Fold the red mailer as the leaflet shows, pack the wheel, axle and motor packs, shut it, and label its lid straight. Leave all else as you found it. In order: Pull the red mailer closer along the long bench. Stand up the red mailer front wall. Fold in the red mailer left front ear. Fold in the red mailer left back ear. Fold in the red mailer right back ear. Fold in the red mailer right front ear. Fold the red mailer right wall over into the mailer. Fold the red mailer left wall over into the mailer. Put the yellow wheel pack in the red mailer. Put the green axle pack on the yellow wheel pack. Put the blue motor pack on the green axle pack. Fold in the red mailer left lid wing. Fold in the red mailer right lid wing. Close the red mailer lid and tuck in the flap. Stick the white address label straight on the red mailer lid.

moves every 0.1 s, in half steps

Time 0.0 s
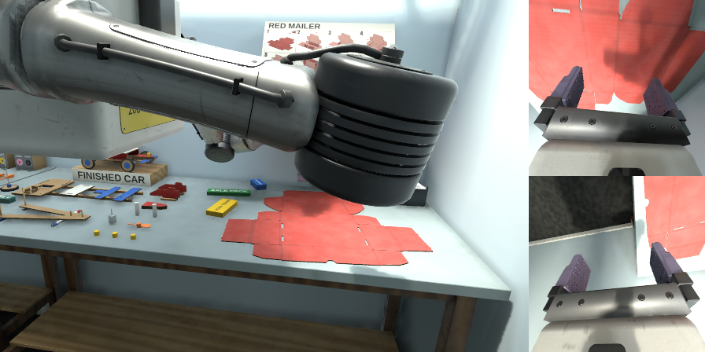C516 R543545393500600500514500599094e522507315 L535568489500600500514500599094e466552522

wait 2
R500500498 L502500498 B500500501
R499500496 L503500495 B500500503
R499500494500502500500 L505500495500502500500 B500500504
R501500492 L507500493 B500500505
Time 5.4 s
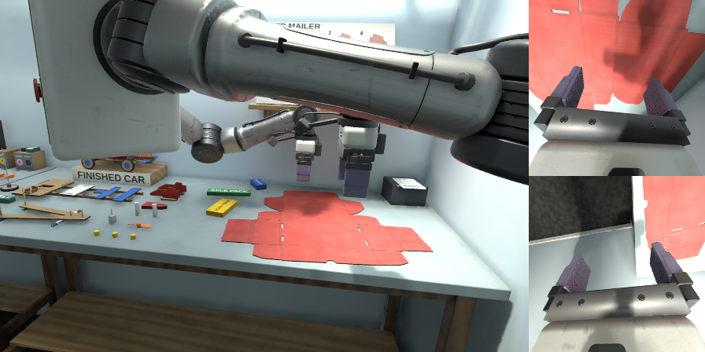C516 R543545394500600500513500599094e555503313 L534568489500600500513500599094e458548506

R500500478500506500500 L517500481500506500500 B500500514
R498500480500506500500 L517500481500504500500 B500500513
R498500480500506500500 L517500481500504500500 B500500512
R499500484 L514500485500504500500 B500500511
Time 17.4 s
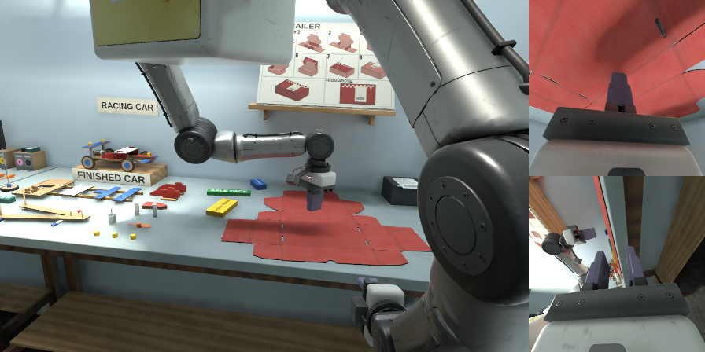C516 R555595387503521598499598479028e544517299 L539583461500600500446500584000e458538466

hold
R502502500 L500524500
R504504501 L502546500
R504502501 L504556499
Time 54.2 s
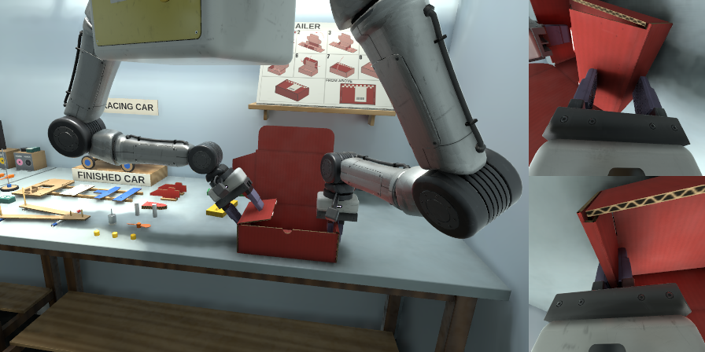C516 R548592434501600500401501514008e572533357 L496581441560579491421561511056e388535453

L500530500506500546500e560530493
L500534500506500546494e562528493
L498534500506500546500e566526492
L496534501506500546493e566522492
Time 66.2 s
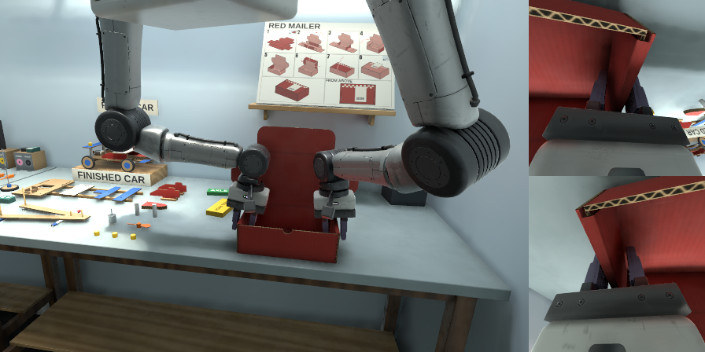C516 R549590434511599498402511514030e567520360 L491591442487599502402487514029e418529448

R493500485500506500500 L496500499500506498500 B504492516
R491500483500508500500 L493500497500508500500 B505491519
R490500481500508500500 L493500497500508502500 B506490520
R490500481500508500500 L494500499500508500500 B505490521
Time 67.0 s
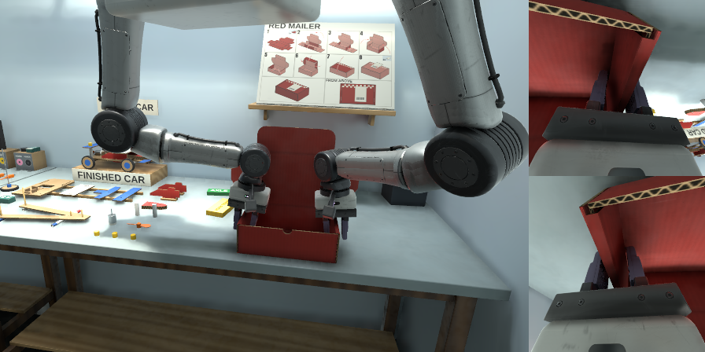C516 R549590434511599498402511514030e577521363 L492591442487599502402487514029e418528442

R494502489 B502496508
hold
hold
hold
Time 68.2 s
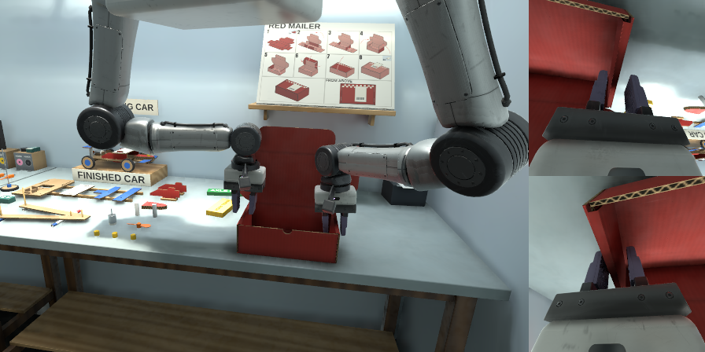C516 R548585434505600499401505515030e579520363 L491577442500600500401500515031e411527442

R508414499502500520500 L471450509e464486517
R514420501501504514500 L446468516500502500525
R527434503500512520500 L413486526
R543446504500518531500 L396498533500504502513
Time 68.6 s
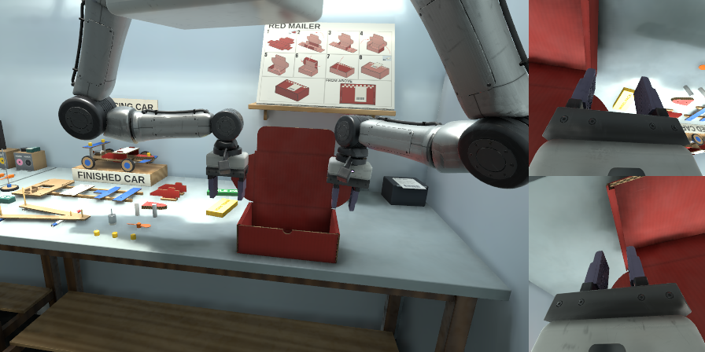C516 R553569434490600500403490520030e586515359 L478571446500600500401500516065e399522445

R558456504499522539500 L402504542
R562462507500524543500 L418506554500504500506e424446540
R561466509497528541500 L443512567500506500500e450454548
R553468511493532540500 L467516583500506500500
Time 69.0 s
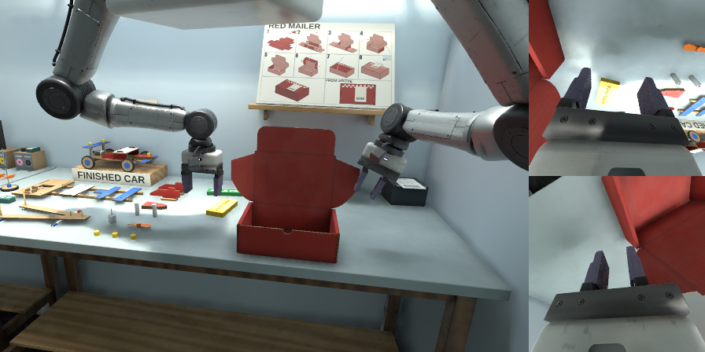C516 R565561435461592503415463538030e594509354 L462573459500600500402500520073e383511453

R541474511486532535500 L490522601500506500500
R529480513483534530503 L505524613500508500500
R519484515478534524500 L513526616500508500500
R513488516475534521500 L517526605500508500500
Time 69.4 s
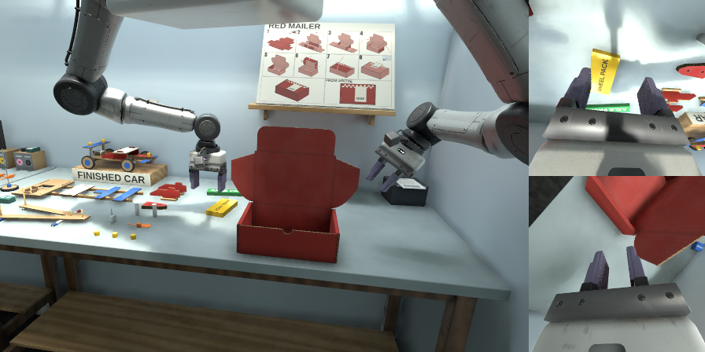C516 R571557438444582504437454563033e596508355 L463578482500600500403500525073e386508464

R509490517471536520500 L524524573500508500500
R507490517469536518500 L530522539500508500500
R507490515469536518500 L537524514500506500500
R505490517469538520500 L541524501500506500500
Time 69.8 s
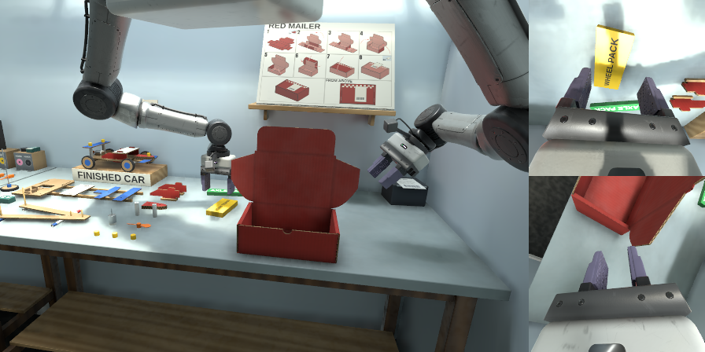C516 R573554442433574503464464586033e594510360 L470583490500600500405500530073e394511469

R505492517469538520500 L528514497
R505492517469536518500
R503492518469536518500
R506490519469538518500
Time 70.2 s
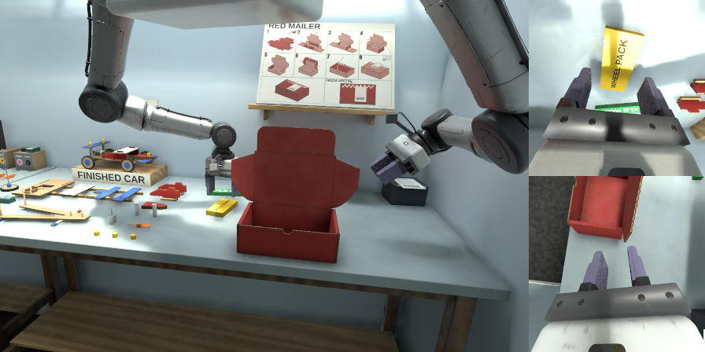C516 R574552446424565506493483598033e593511363 L472584490500600500405500531073e398513468

R508488519469538518500 L502500500500502500500
R505490515473534517500
R504494509484522511500 L500500500
hold
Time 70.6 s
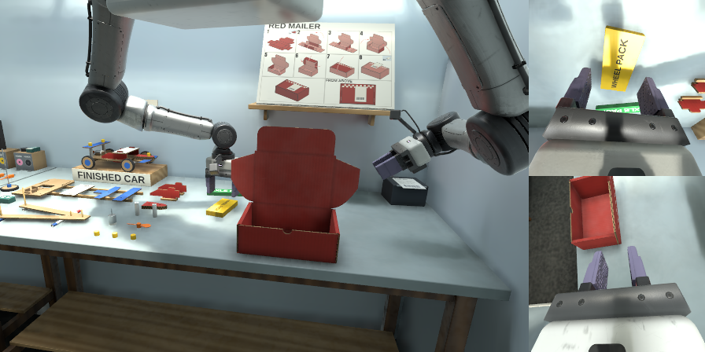C516 R575551448420559512514500599033e592512365 L472584490500600500405500532073e398513469

hold
R500500500500500500500
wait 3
R500498502
L498498500
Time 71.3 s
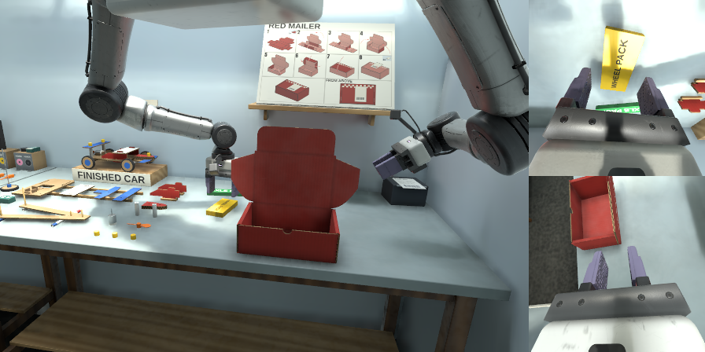C516 R575551449420559512515500599033e592512365 L472584490500600500405500532073e398513469

hold
R498500500
hold
hold
L500522502
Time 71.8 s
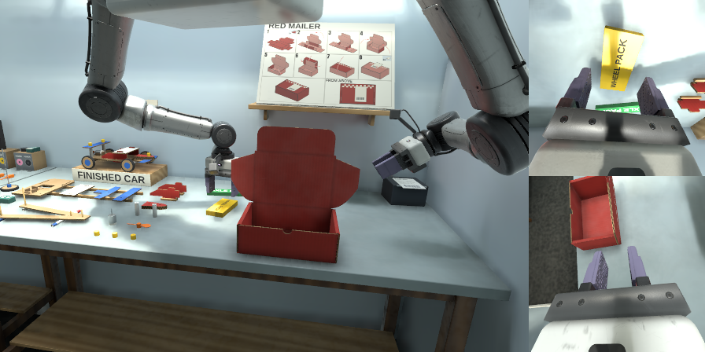C516 R575551449420559512515500599033e592512365 L472584490500600500405500532073e397513469

L498544502500498500500
L498552500
L498548500500500500481
L500536500
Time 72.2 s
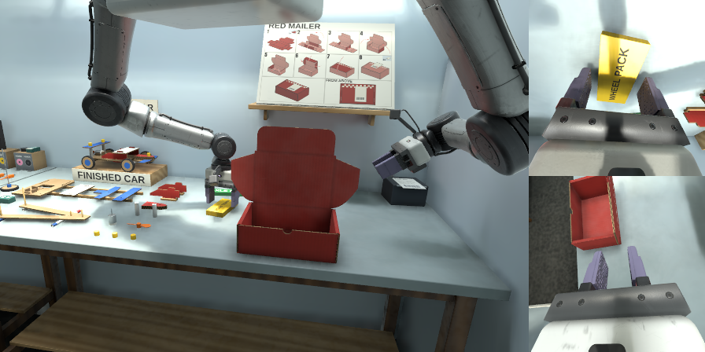C516 R575551449420559512515500599033e592512365 L472594490500600500405500531073e401516467

L500522500
L500510500
hold
hold
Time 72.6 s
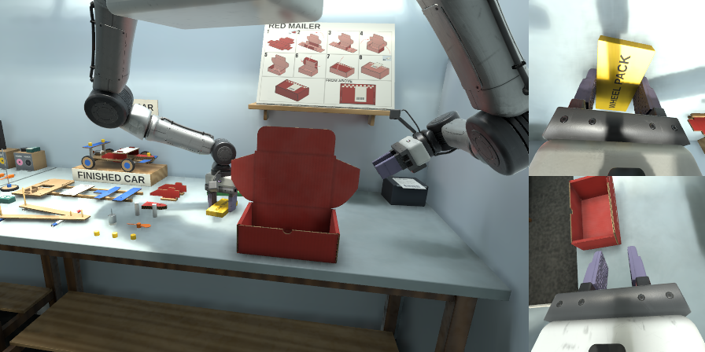C516 R575551449420559512515500599033e592512365 L472597490500600500405500532056e402516466

hold
hold
L500492500
L498458500500504500500e481484516
L492424501500508500500e466472525
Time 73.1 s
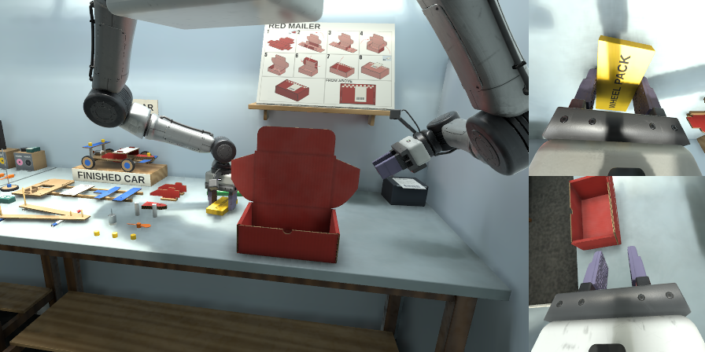C516 R575551448420559512515500599033e592512365 L472593490500600500405500532055e400515467

L481426506500522500500e460466528
L474448505500536500500e462466527
L471470499500542500500e466468525
L472478493500542500500
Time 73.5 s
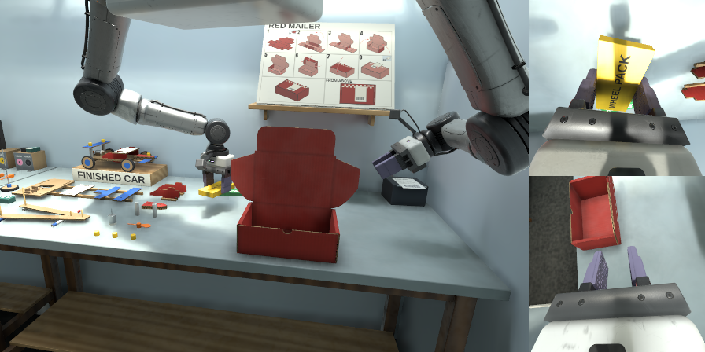C516 R575551449420559512515500599033e592513365 L467581490500600500415500553055e392508473

L476482478500542500500
L479482461500544500500
L483482430498550500500
L485478405498554500500
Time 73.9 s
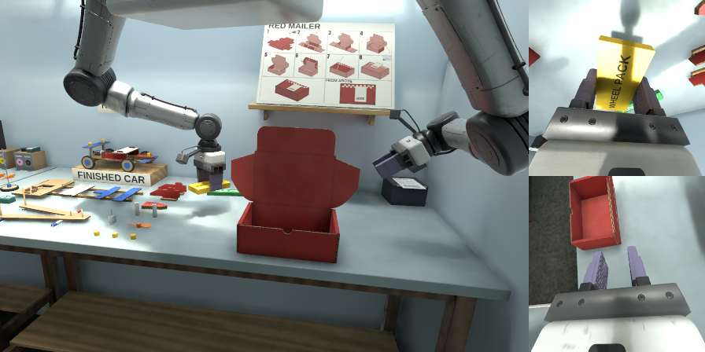C516 R575551449420559512515500599033e592513365 L463577482500600500437500578055e386503474

L486476391500558500500
L490478390500556500500
L502480400500550500500
L517484414500544500500
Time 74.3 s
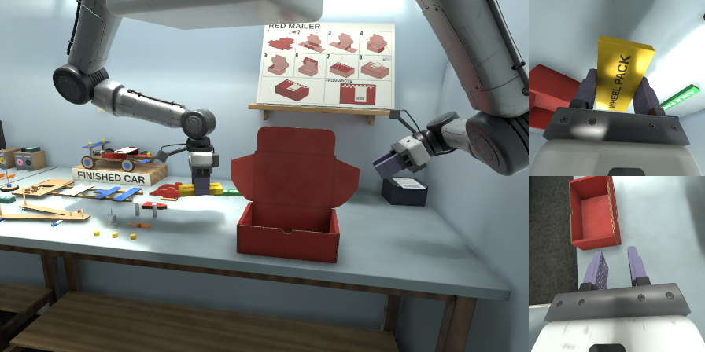C516 R575551449420559512515500599033e592513365 L461572459500600500473500596055e383503471

L538490432500538500500
L561494446500532500500
L585498456500528500500
L604500458498528502500e605556495
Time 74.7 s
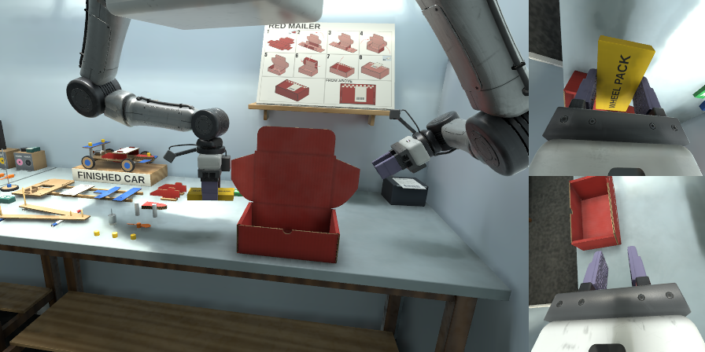C516 R575551449420559512515500599033e592513365 L473571446500600500499500600055e395512468

L613500463498524500500e617552495
L614502469500520500500e616544489
L613506473500512500500e615536483
L614508477500506500500
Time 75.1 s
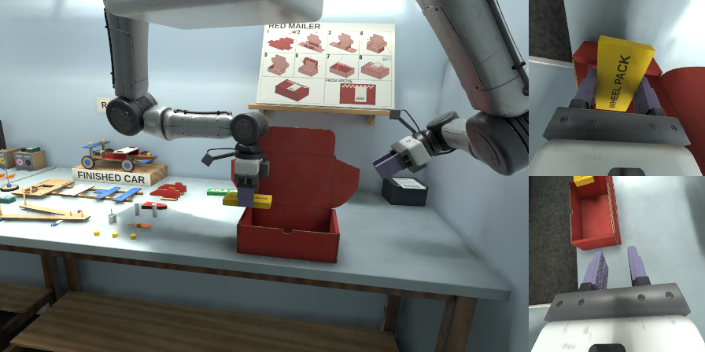C516 R575551449420559512515500599033e592512365 L497572439500600500513500599055e420522465

L616508481
L609508484
L569504489
hold
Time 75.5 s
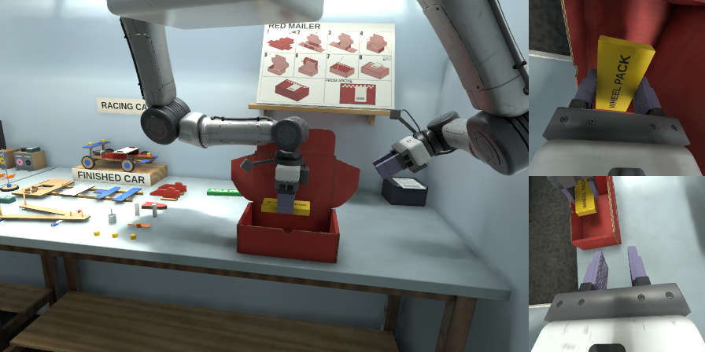C516 R575550448420559512515500599033e592512365 L519573436500600500514500599055e441525461

hold
R498500500
L502506500
L508534501
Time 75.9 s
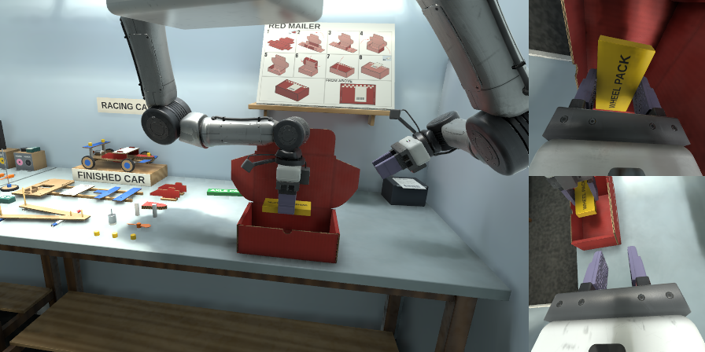C516 R575551449420559512515500599033e592512365 L518574436500600500514500599055e441525460

L510564500
L506580499
L502582498
L500568500
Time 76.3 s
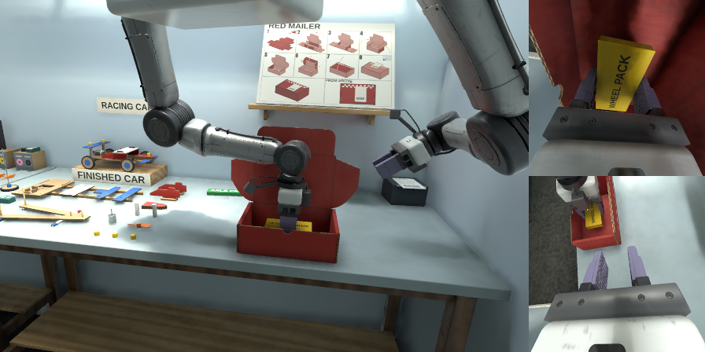C516 R575550449420559512515500599033e592512365 L520589436500600500514500599055e443526457

L500548500500502500513
L500526500
L500510500
hold
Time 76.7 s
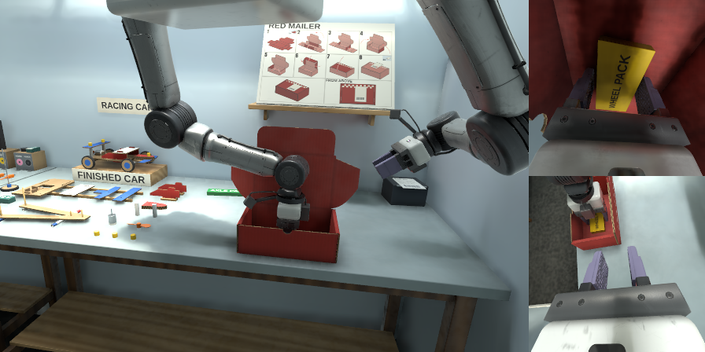C516 R575550449420559512515500599033e592512365 L520596436499600500515500599068e444527455

hold
hold
L498450500
L496402501e481494528
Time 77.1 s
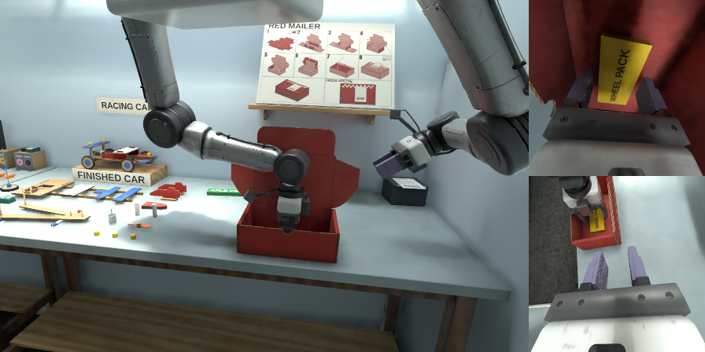C516 R575551448420559512515500599033e592512365 L520589436500600500515500599068e443527456

L485398505e473492531
L469424506500498500500e464494525
L440446505
L416462507500500500497
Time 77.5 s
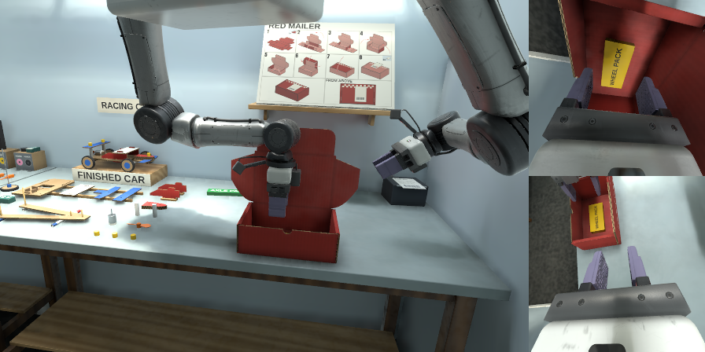C516 R575550448420559512515500599033e592512365 L511574437500600500515500599068e435525462

L395476513
L381488518500500502494
L374494525500498502500
L378496533500498500491
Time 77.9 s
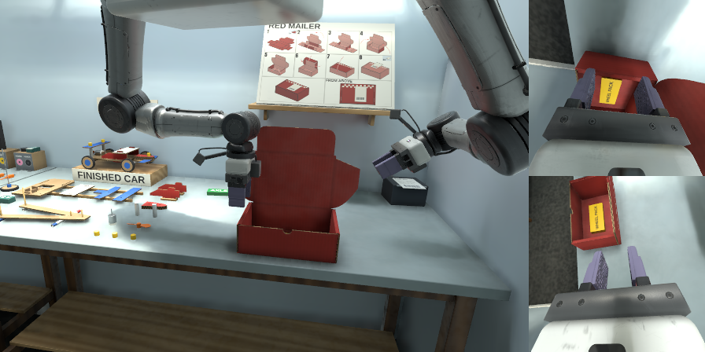C516 R575550449420559512515500599033e592512365 L486571441500600500514500599059e412520466

L384498542500498500500
L393500548500496500497
L413506559e421434535
L433512569500496502497
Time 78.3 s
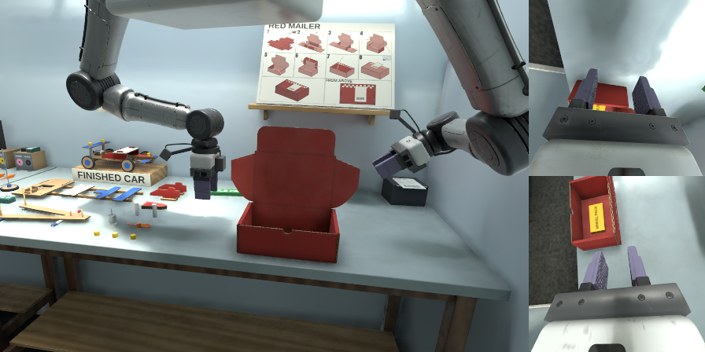C516 R575551448420559512515500599033e592512365 L465572452500600500512500599053e390507473

L463520584
L487528596498496500500
L506532609498494500500
L514534617500494500500
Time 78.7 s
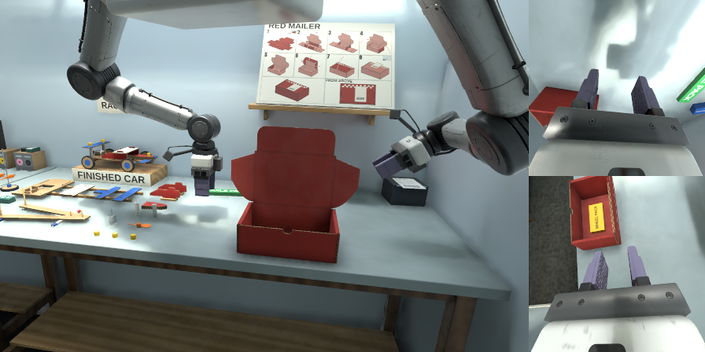C516 R575551449420559512515500599033e592512365 L462578474500600499508501600053e387500480

L518536621502496500500
L520534620500496500500
L524530622500494500500
L526526621500494500500
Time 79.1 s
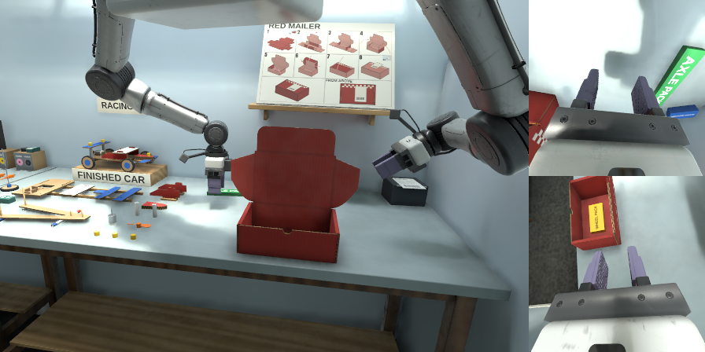C516 R575551449420559512515500599033e592512365 L467585500500600499504501600053e395500486

L528522621502494500500
L530518617502494500500
L528514598500494500500
L522508573500496500500
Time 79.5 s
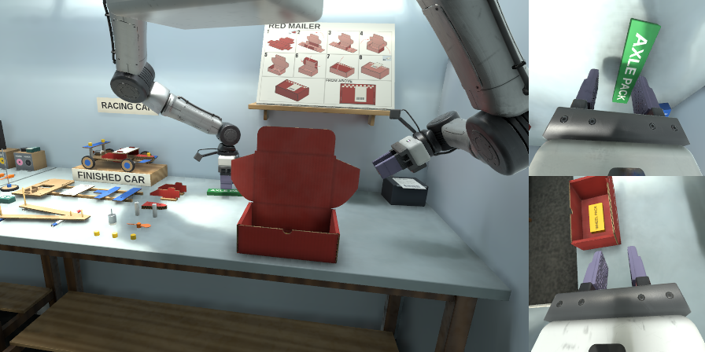C516 R575550449420559512515500599033e592512365 L473589523500600499500501600053e408501492

L511504537
L502502512
hold
hold
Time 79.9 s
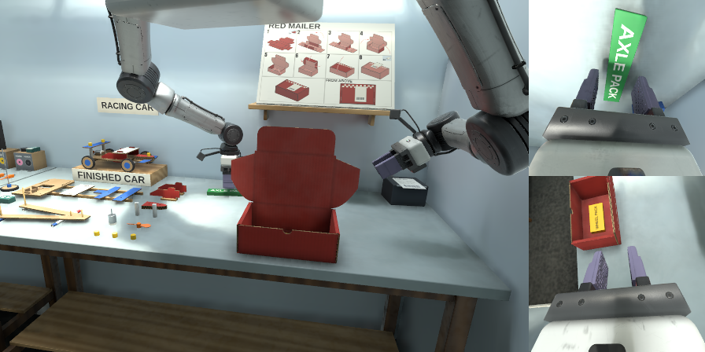C516 R575551449420559512515500599033e592512365 L474589526500600500500500600053e412502493

L496524501
L494544503500500500479
L498542500
L500524500
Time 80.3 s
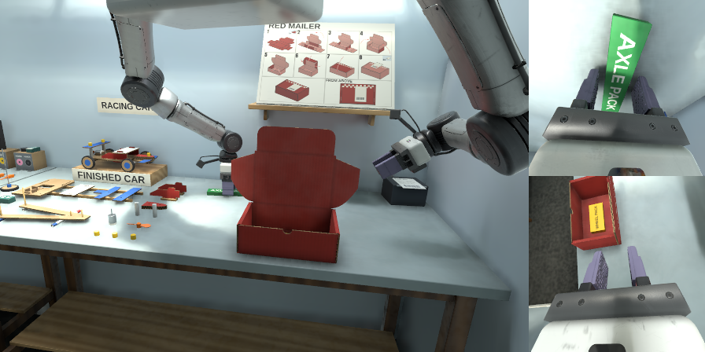C516 R575551448420559512515500599033e592512365 L473596527500600500500500600053e415504492

hold
hold
L500500500
hold
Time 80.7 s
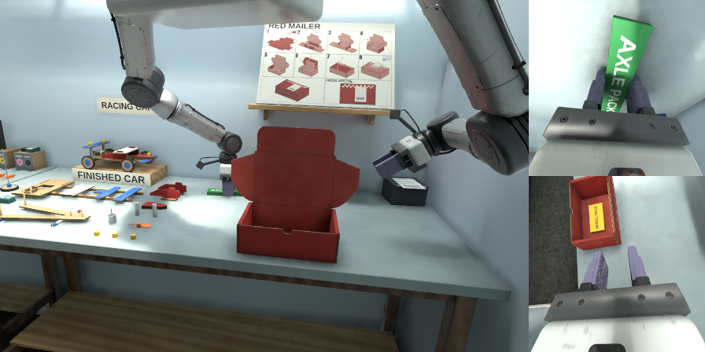C516 R575551449420559512515500599033e592512365 L473597527500600500500500600034e415505491

hold
L500496500
L500478498
L499458492500502500500e472480513
L493458473
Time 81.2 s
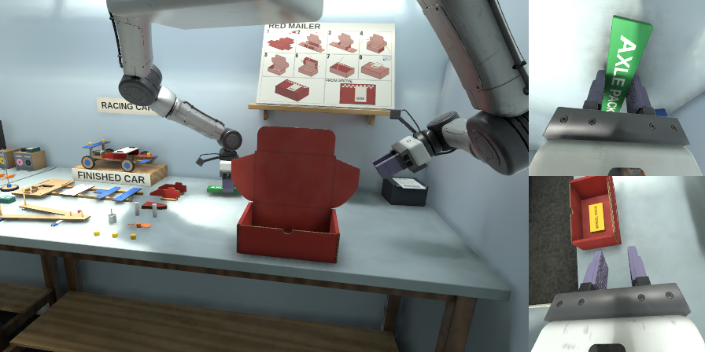C516 R575551449420559512515500599033e592512365 L473592526500600500501500600034e412503493

L487468450500502500500
L479478417500504500500
L475482397500504500500
L471482389500504500500
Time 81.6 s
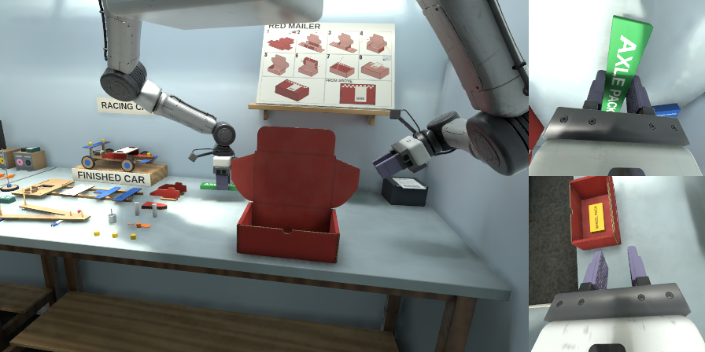C516 R575550449420559512515500599033e592512365 L469586510500600500503500600034e401500490

L473480389500506500500
L478478390498506500500
L482474389498504500500
L484470389500504500500
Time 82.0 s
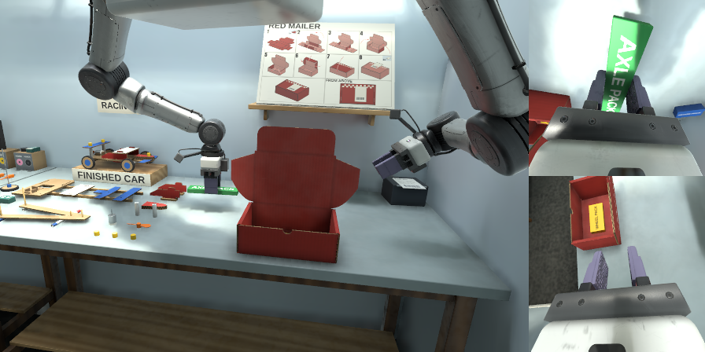C516 R575550449420559512515500599033e592512365 L464581486500600500507500600034e391499483

L486466389500504500500
L486466391500504500500
L489468394500504500500e485508474
L499474407498504500500
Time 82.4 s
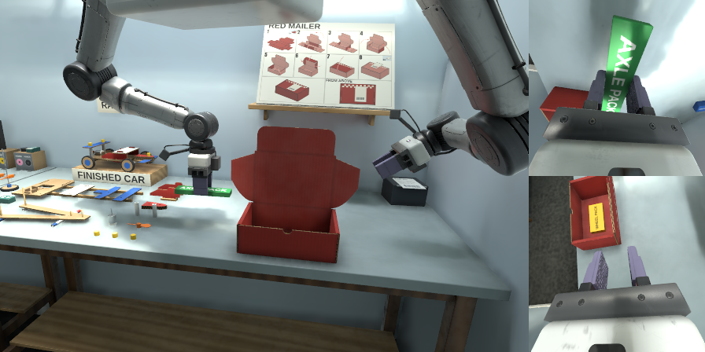C516 R575551449420559512515500599033e592512365 L461574463500600501510499600034e385501477

L516478424498504500500
L539486438500504500500
L564492450
L587498455500502500500
